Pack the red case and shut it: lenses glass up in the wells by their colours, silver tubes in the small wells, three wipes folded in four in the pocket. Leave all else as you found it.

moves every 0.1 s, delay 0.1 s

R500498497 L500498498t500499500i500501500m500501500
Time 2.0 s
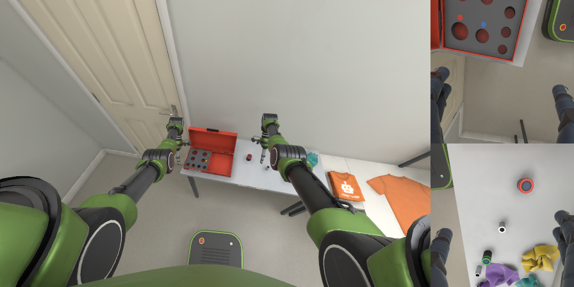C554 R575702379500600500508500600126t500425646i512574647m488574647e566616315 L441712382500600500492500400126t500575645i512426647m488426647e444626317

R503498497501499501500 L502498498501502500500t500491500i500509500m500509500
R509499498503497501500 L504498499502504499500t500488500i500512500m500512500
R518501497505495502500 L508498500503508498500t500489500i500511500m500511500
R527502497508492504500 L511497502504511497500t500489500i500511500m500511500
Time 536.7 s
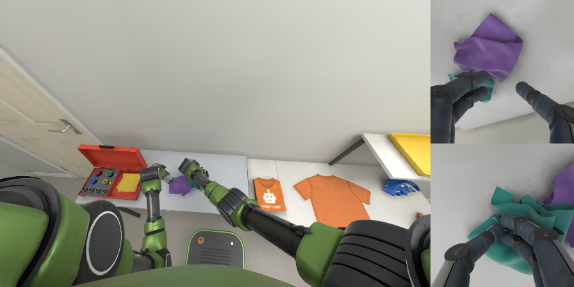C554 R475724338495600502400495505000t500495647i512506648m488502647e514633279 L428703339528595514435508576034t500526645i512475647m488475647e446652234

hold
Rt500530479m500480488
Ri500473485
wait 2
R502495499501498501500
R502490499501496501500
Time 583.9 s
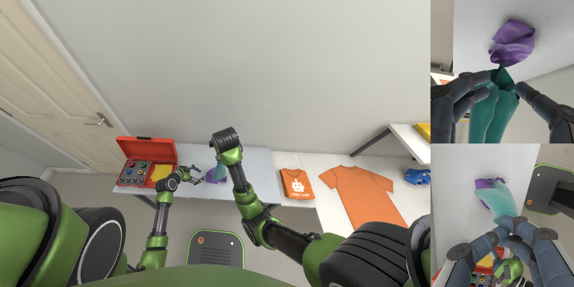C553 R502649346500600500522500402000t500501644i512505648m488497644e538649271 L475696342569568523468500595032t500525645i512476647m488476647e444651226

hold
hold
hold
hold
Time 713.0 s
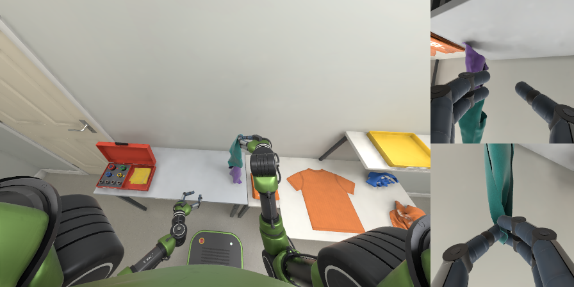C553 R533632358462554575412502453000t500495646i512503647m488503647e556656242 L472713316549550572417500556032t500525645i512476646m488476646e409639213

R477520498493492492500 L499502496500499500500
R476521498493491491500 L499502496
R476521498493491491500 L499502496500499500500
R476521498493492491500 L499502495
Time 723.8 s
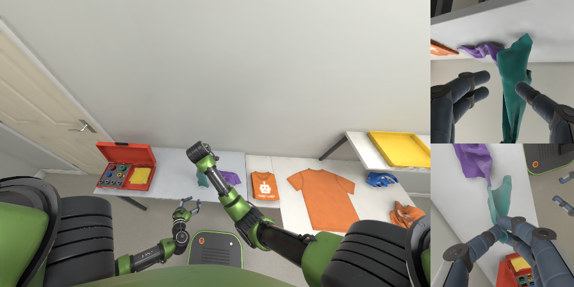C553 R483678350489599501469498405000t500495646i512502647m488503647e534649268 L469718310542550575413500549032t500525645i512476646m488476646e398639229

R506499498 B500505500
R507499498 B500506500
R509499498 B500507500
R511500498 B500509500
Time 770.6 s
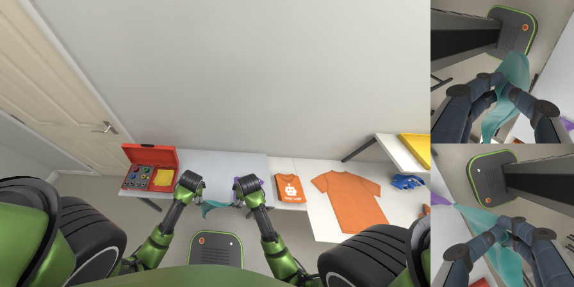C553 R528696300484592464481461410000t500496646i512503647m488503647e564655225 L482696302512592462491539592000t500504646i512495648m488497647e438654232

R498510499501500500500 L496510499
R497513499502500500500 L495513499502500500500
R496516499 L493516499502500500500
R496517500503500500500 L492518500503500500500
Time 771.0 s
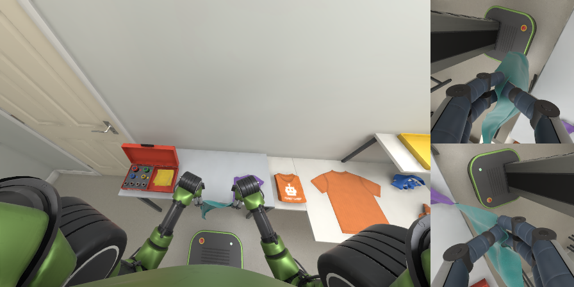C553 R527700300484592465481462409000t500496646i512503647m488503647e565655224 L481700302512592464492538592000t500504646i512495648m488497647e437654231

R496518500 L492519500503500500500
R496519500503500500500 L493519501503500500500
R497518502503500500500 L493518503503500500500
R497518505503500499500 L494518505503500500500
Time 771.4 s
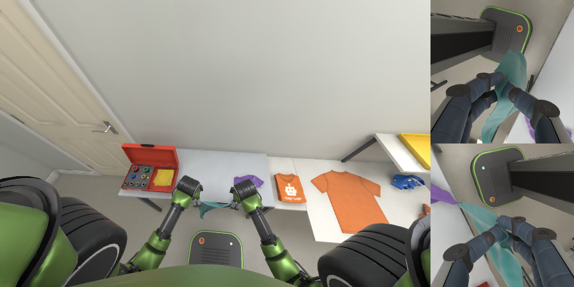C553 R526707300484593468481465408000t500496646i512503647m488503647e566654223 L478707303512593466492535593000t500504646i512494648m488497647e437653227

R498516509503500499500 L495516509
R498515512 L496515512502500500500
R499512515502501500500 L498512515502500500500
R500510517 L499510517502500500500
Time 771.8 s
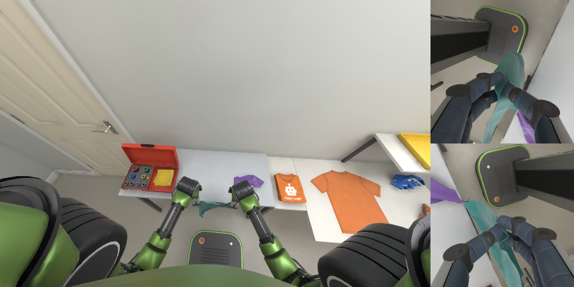C553 R525713305485594471481468407000t500496646i512503647m488503647e565655226 L476713307512594469492532594000t500504646i512494648m488497647e438654228

R501508519 L501508518
R502507519501500500500 L501506519502500500500
R502506519502500500500 L501506519
R501505518 L501506519
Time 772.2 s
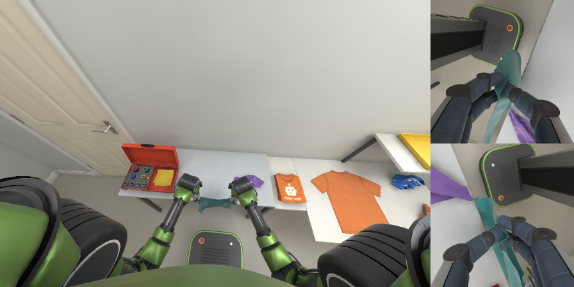C553 R526716311484595472480469407000t500496645i512503647m488503647e562656230 L476716314512595470492531595000t500504646i512494648m488497647e441655233

R501506519502500500500 L502506519501500500500
R501506519 L502505519502500500500
R502506519 L501506519
R502506519501500500500 L501506518
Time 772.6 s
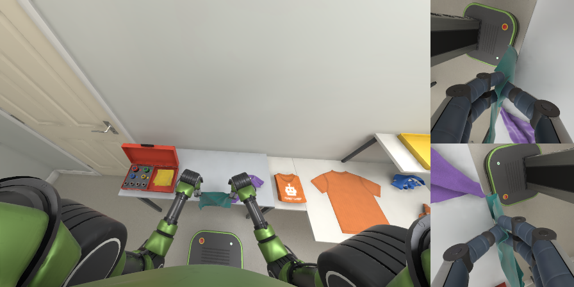C553 R526718319484595473481470407000t500496645i512503647m488503647e560656236 L477718321512595472492529595000t500504646i512494648m488497647e444656239

R502506519502500500500 L501506518501500499500
R501506518 L501506518502500499500
R501506518 L502506519
R501507518501500500500 L501507518
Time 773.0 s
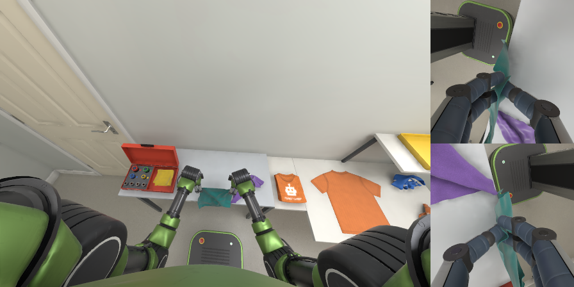C553 R526721325484595474481471406000t500496645i512503647m488503647e558657241 L477721328513595473492528596000t500504646i512494648m488497647e446656244

R502507518502500500500 L501507519501500500500
R502507518 L501507518502500500500
R501506519 L502506519
R501506518 L502506518
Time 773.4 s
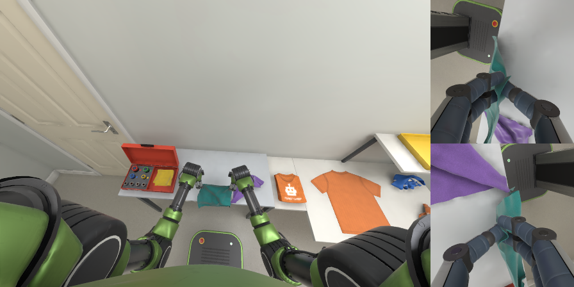C553 R527724332484596475481473406000t500496645i512503647m488503647e556656247 L478724335513596474492527596000t500504646i512494648m488497647e448657250

R501505517501500500500 L501505517
R501505514 L501505514501500500500
R501504510502500499500 L501503510
R500503506 L500502506
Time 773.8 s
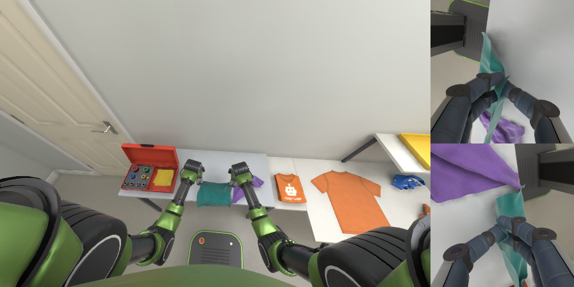C553 R527726338485596476481473406000t500496645i512503647m488503647e555656252 L478726341513596475492526596000t500504646i512494648m488497647e449656255

R500501503 L500501503
hold
hold
hold
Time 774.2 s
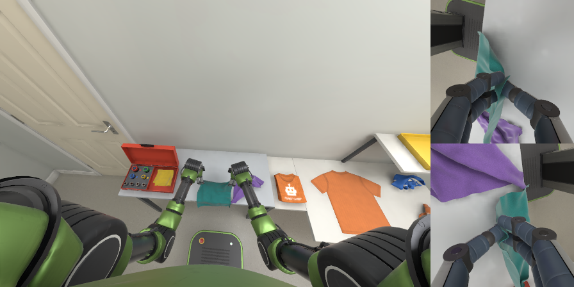C553 R527726339485596477481475405000t500496645i512503647m488503647e555656252 L478726342513596475492526596000t500504646i512494648m488497647e449656256

hold
R500499499
L500499499
hold
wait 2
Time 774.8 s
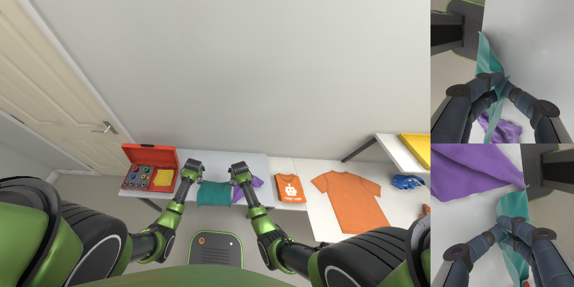C553 R527726339485596477481475405000t500496645i512503647m488503647e555656252 L478726342513596475492526596000t500504646i512494648m488497647e449656256

hold
hold
hold
hold
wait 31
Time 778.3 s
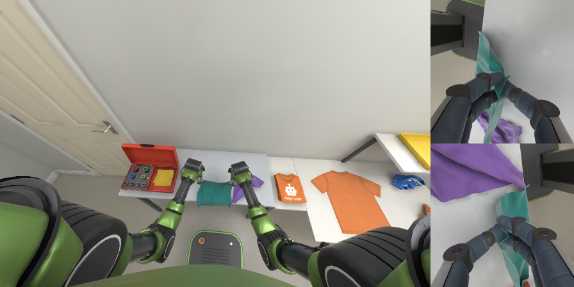C553 R527726339485596477481475405000t500496645i512503647m488503647e555656252 L478726342513596475492526596000t500504646i512494648m488497647e449656256

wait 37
R500501502 L500501502
R501503504 L500503504501500500500
R501505508 L501505508
R501507511501500500500 L501507511502500500500
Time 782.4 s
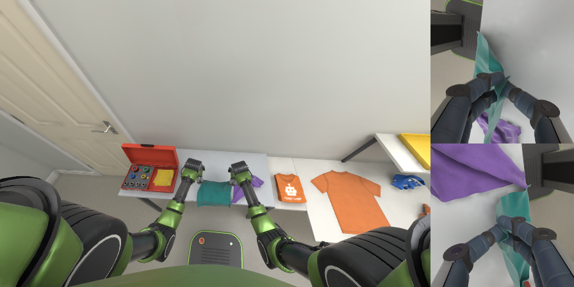C553 R527727340485596477481475405000t500496645i512503647m488503647e555656253 L478727343513596476492526596000t500504646i512494648m488497647e449656257

R501509514502500500500 L501509514
R501510516 L501510516502500500500
R501511517502500500500 L501511517502500500500
R502511516502500500500 L502511517502500500500
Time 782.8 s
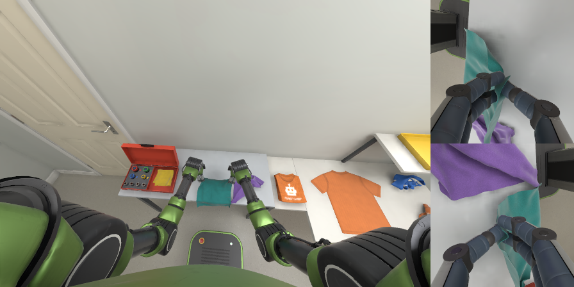C553 R527731347485597479481476405000t500496645i512503647m488503647e553655259 L478731349513597478492524597000t500504646i512494648m488497647e451656263

R502511516502500500500 L502511516502500500500
R502511516503500500500 L502510517503500500500
R501511517 L501510516
R501510517502501500500 L501510517502500500500
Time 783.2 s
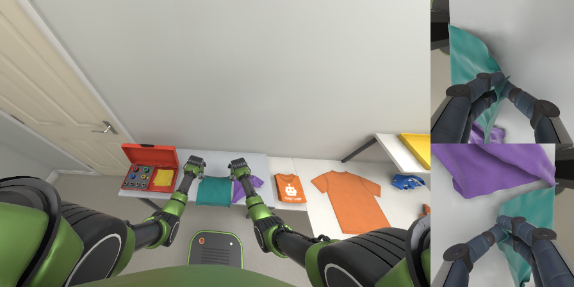C553 R528735353485597481481478404000t500496645i512503647m488503647e552654265 L479735356513597480492521597000t500504646i512494648m488497647e452655269

R501510517502501500500 L501510517502500500500
R501510517503500500500 L501510518
R501510517 L501510517502500500500
R502509517502500500500 L501510517502500500500
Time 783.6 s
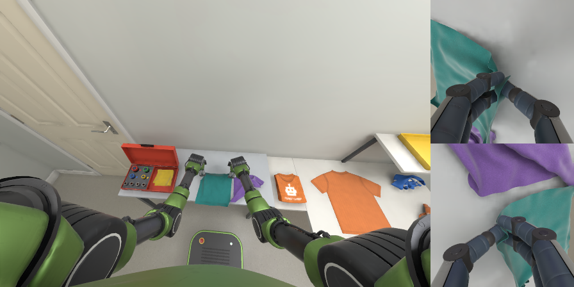C553 R528739358485597483481480404000t500496645i512503647m488503647e551652270 L479739361513597481492520598000t500504646i512494648m488497647e454653274

R502509517 L501509517503500500500
R502509517502500500500 L501508518
R501508518 L501508518502500500500
R501508518502500500500 L502508518
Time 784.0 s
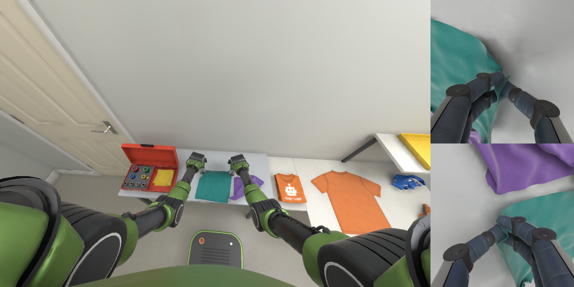C553 R529743366485598485481482404000t500496645i512503647m488503647e550648281 L480743369513598484492518598000t500504646i512494648m488497647e456650284

R501507516 L501508516502500500500
R501506514502500499500 L501506514
R501504510 L501504510
R501502506 L501502506
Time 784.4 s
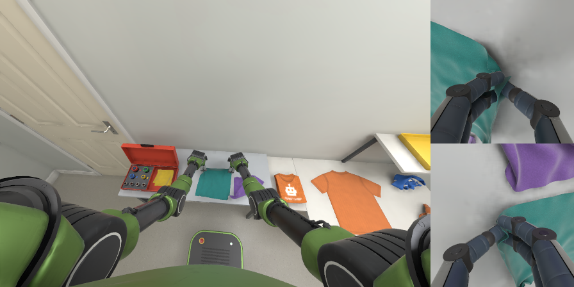C553 R529746371485598486481484403000t500496645i512503647m488503647e548643289 L480746374513598485492516598000t500504646i512494648m488497647e457646291

hold
R500500500 L500500500
hold
R500499499
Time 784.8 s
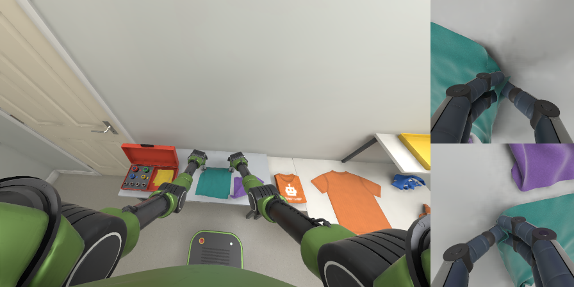C553 R529746372486598487481484403000t500496645i512503647m488503647e548642291 L480746375513598485492516598000t500504646i512494648m488497647e457646292

hold
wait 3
R500498498
hold
hold
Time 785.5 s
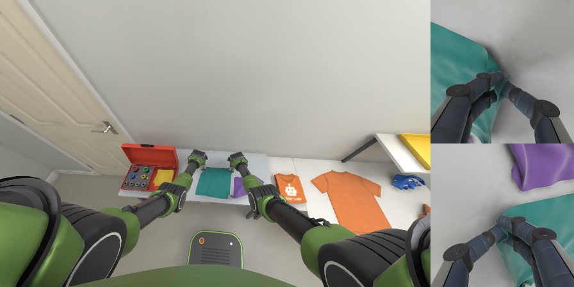C553 R529746372486598487481484403000t500496645i512503647m488503647e548642290 L480746375513598485492516598000t500504646i512494648m488497647e457646293

hold
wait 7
R500497497 L500496498501500499500
R499494495501500500500 L499494496
R498491492502500500500 L498490495502500500500
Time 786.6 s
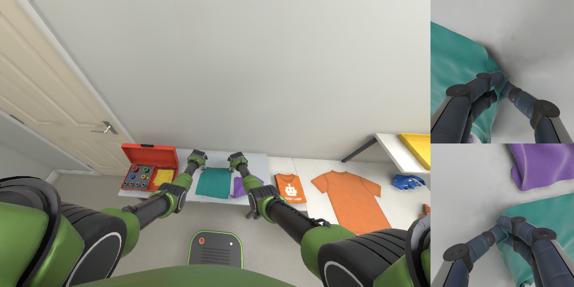C553 R529745372486598487481484403000t500496645i512503647m488503647e548643288 L480745375513598486492515598000t500504646i512494648m488497647e457647291

R498488489503500500500 L498487493
R497485487504500500500 L498485492502500500500
R497483486504500500500 L498484491503500500500
R496483485504501500500 L497484490503500500500
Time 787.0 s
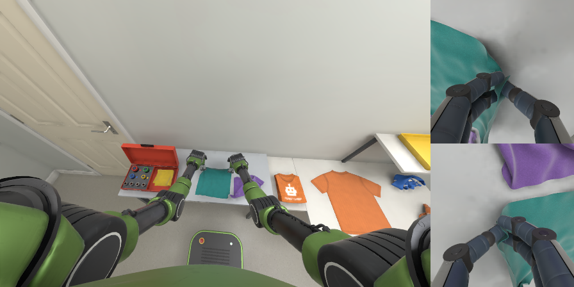C553 R528741368486599491481489403000t500496645i512503647m488503647e550649278 L479741373513598489492513599000t500504646i512494648m488497647e455650284

R496485485504501501500 L497485488503500500500
R496486483505500500500 L497486487504500500500
R497487482506500500500 L497487484506501499500
R497488480507500499500 L497488482507501499500
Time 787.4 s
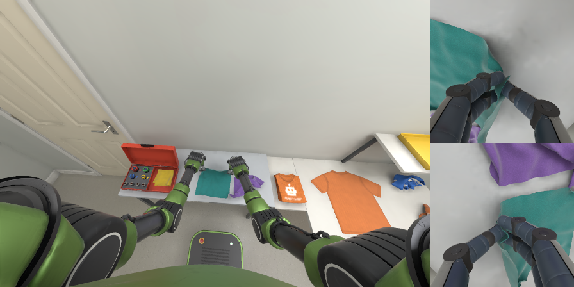C553 R527736364485599496480494402000t500496645i512503647m488503647e551652270 L478736370513599492492509599000t500504646i512494648m488497647e454652277

R497490480508500499500 L497489481508500499500
R497491479508500499500 L497490480508500499500
R497493479508500499500 L497492479508500499500
R497494479508500499500 L497494479509500499500
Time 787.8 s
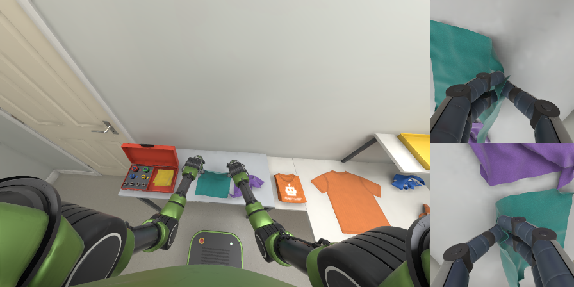C553 R526732356487599507480504402000t500496645i512503647m488503647e554656255 L477732363515599503492498600000t500503646i512494648m488497647e450656261

R497496478509500499500 L497497478509500499500
R497499478509500499500 L497499478510500498500
R497502478510500499500 L498501478510500498500
R497504478510500499500 L498504479510500498500
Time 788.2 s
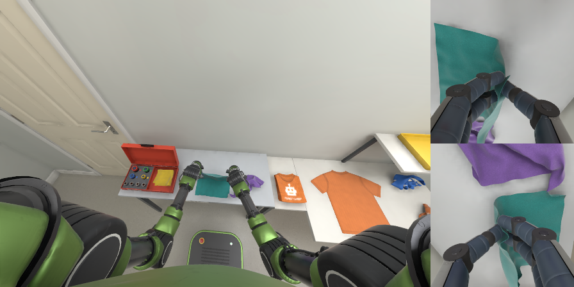C553 R525731349488598518480516403000t500496645i512503647m488503647e557657244 L476731355516598515492486599000t500503646i512494648m488497647e447657249

R497506479511500498500 L497507479510500499500
R498509479511500498500 L497509480510500499500
R497510480511500498500 L497510480511500499500
R497511480510500499500 L497510481511500498500
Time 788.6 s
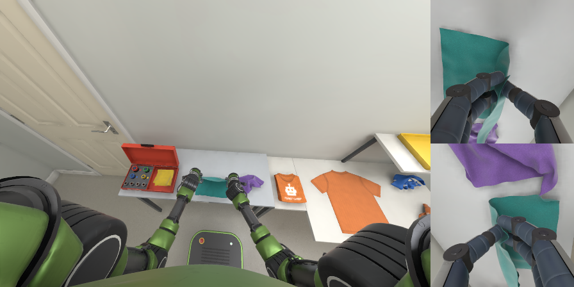C553 R524734342491595531480529406000t500496645i512503647m488503647e561656235 L475734349517595527492474596000t500503646i512494648m488497647e444656239

R497511482510500499500 L498511481511500498500
R498511483509500499500 L498510483510500498500
R498509486509500499500 L499510485508500499500
R499509487508500499500 L498510486507500499500
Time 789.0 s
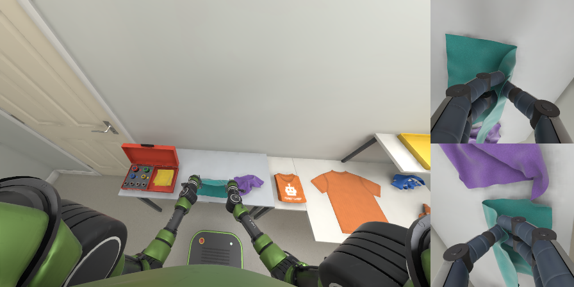C553 R523738337492590542481540410000t500496645i512503647m488503647e564656232 L474738343519590539491463592000t500503646i512494648m488497647e442655233

R499509488508499499500 L499509488508500499500
R499510489508499499500 L499510488508500499500
R498511488508500499500 L498510489508500499500
R498511488509500499500 L498510489509500499500
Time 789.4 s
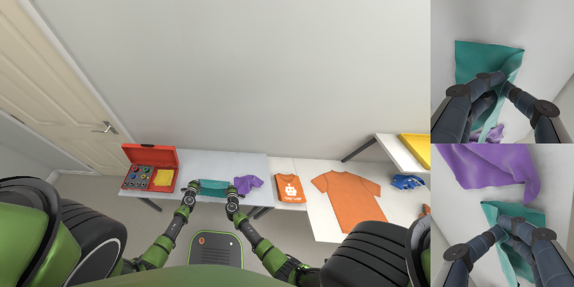C553 R523742333493586551482549415000t500496645i512503647m488503647e566656231 L474742339519586547490454588000t500503646i512494648m488497647e440654230

R498512487509500499500 L499511488510500498500
R498513487509500499500 L501512487510501498500
R498514488508500499500 L500513487509501498500
R498514489507500499500 L500513489507501499500
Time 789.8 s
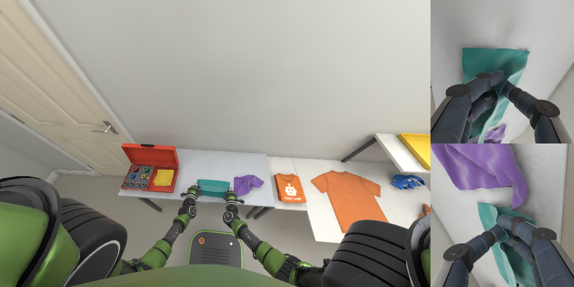C553 R522746329494580560482558420000t500496645i512503647m488503647e566656233 L473746335521580556490445583000t500503646i512494648m488497647e439654230

R499512491506500499500 L500512491506500499500
R499508493504500500500 L500509493505500499500
R500505496503500500500 L500505495
R500502498
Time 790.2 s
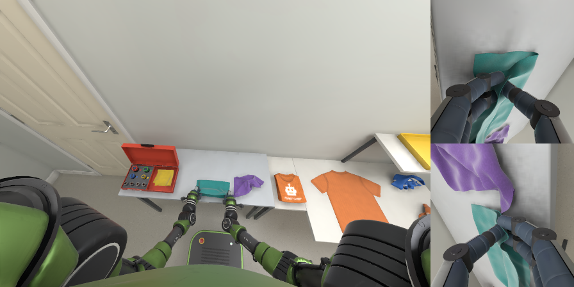C553 R522750327494576564483563424000t500496645i512503647m488503647e565656235 L473750333522576561489440579000t500503646i512494648m488497647e439654232

L500500499
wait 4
R500500500
R500501500
hold
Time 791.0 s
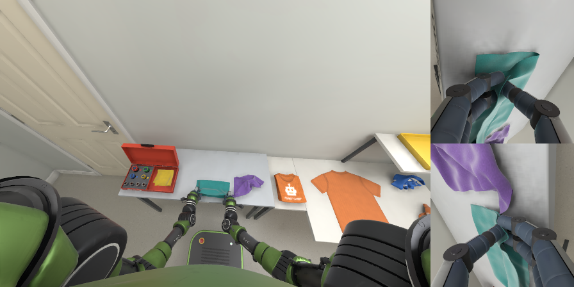C553 R522750327494576565483563424000t500496645i512503647m488503647e564656236 L473750333522576561489440579000t500503646i512494648m488497647e439654232

hold
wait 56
R500499499 L499500498
R500500498 L499501497
R500500497 L498501496
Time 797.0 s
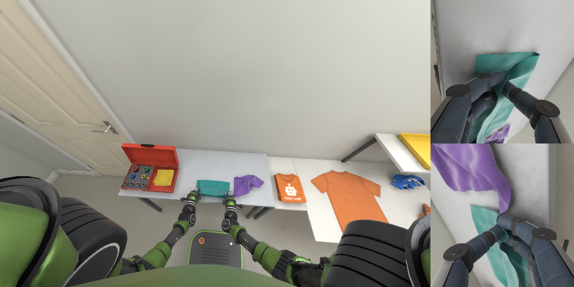C553 R522750326494576565483563424000t500496645i512503647m488503647e564656236 L473750332522576561489440579000t500503646i512494648m488497647e439654232

R500500496 L499501496
R500500497
hold
hold
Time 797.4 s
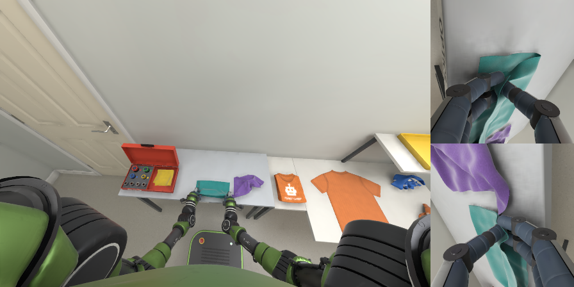C553 R522750326494576565483563424000t500496645i512503647m488503647e565656236 L473751332522576561489440579000t500503646i512494648m488497647e439654231

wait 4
Rt500520488i500483490 Lt500478487i500521489
Rt500511493i500491494m500490494 Lt500487492i500513493m500509495
Rt500496498i500504498m500504498 Lt500503498i500499497m500496499
Rt500487500i500513499m500512499 Lt500513500i500490498m500488500
Rt500485502i500514500m500514500 Lt500515501i500489499m500486501
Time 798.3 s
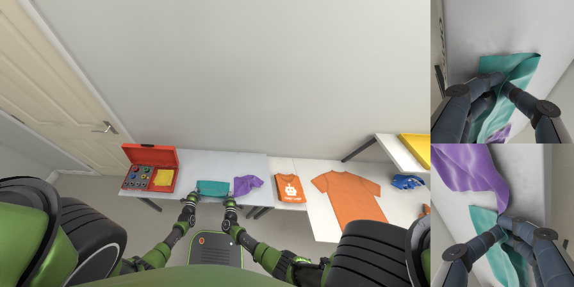C553 R522750326494576565483563424000t500496644i512504647m488504646e565656236 L473751332522576561489440579000t500504645i512493648m488496646e439654231

Rt500488502 Lt500513501i500490500m500488501
Rt500496501i500505501m500505501 Lt500505500i500496500m500495500
Ri500501500m500501500 Lm500499500
Lt500499500m500501500
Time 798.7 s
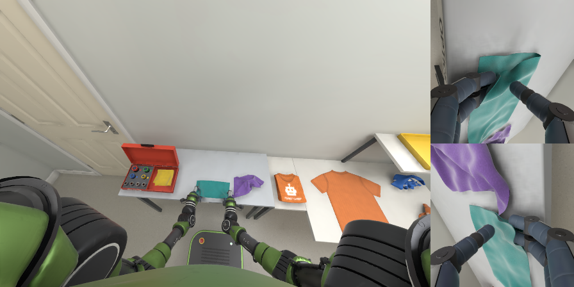C553 R522750326494576565483563425018t500482646i512517647m488517646e565656236 L473751332522576561489440579017t500518645i512483646m488483647e439654231

Ri500499500
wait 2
R500499497 L500500497
R500499493 L499499493
R499499488 L499499488
R499498485 L499498484
R499495483499500500500 L499495482
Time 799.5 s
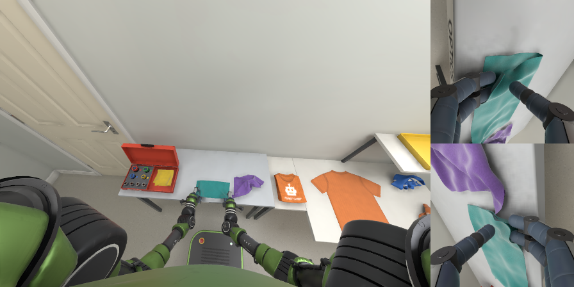C553 R522750322495576565483563425018t500482646i512517647m488517646e567656235 L472750328522576561489440579017t500518645i512483646m488483647e437654229

R499491482 L499491482499500500500
R499485485497499500500 L499485485498500500500
R500482489496499500500 L500482489496499500500
R501479494496499501500 L500479493496499500500
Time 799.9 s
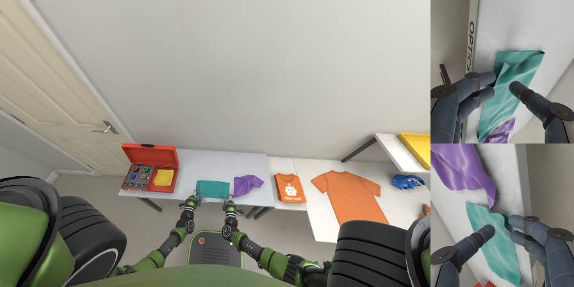C553 R521746317494578562483561422018t500482646i512516647m488517646e573655231 L472746323522577559489442580017t500518645i512483646m488483647e432651223

R502479496496499501500 L501479497495499501500
R505480500494499501500 L501479501494499501500
R507481505493499501500 L503481503493499501500
R509482509492499501500 L504482506492499501500
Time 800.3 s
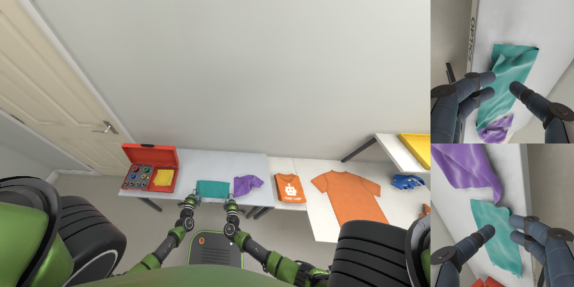C553 R523739317493582557483555418018t500482646i512516647m488517646e578653226 L472739323520582554488447584017t500518645i512483646m488483647e429649219

R510483510492499501500 L504483508492499501500
R510483511492499501500 L504483509492499501500
R510483511492499501500 L504483510492499501500
R511483511492498501500 L504483509492499501500
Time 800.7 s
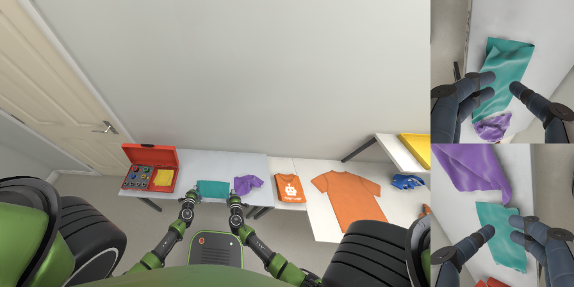C553 R526733320491588547484546412018t500482646i512516647m488517646e577652219 L474733326519587545488456589017t500518645i512483646m488483647e430649219

R511483511492498501500 L504483509492498501500
R511483511492498501500 L504483509491498501500
R510483511492499500500 L504483509491499501500
R510483512492499500500 L504484509491499501500
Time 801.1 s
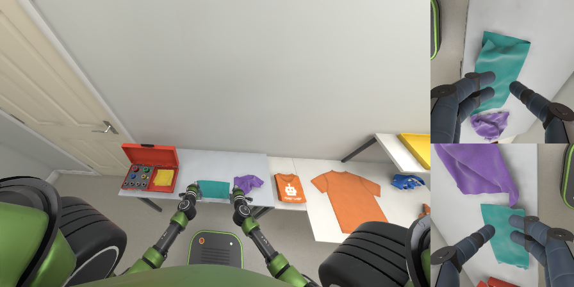C553 R530727324489592538485536408018t500482646i512516647m488517646e572652216 L475727329517592537486466593017t500518645i512483646m488483647e432650220

R510483512492499500500 L504484509492499501500
R510485510493499501500 L504486508493499501500
R508487508494498501500 L504487507494499500500
R506490506 L503490504495500500500
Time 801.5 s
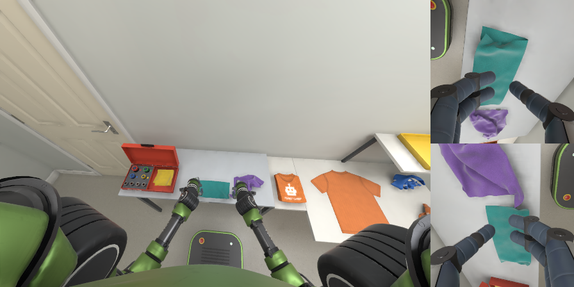C553 R533722328488595529486527405018t500482646i512516647m488517646e567652216 L476722332516595528485474595017t500518645i512483646m488483647e435652223

R504492504497499500500 L502493503496500500500
L501496501
hold
hold
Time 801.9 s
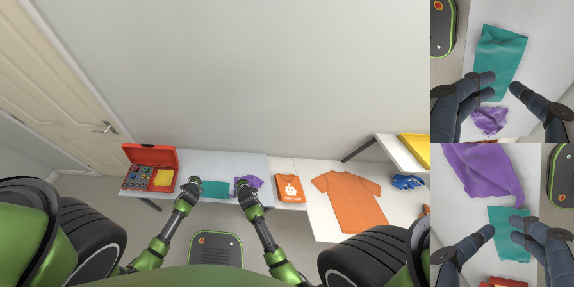C553 R534720329488596526487525404018t500482646i512516647m488517646e566653217 L477720332516596525485477596017t500518645i512483646m488483647e436652225

hold
B500497500
B500487500
B500474500
B500461500
